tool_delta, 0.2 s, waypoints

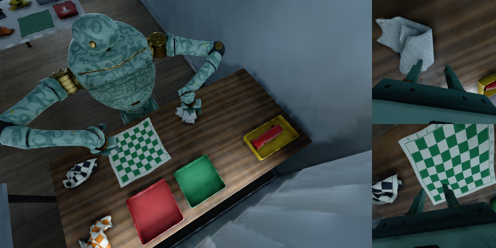R -389 856 240, 1 100 1, 94 -1 34, 44. L 53 928 506, 25 97 -2, 96 -25 -9, 55. Base. Camera 1005, 0 91 42, 100 0 0

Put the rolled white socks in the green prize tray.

R500500500500500500499 L505500505517500499500 B500500500
